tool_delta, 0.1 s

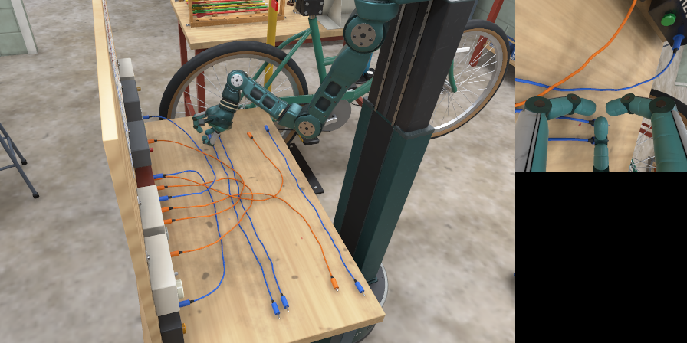R -149 888 1190, -56 80 22, -15 -36 92, 16, tips 0 -17 136, 14 8 136, -14 8 136. Base. Camera 938, 3 66 75, 100 -5 0

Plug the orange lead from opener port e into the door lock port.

R467501483492492514499t500501500i500500500m500500500 B500500500
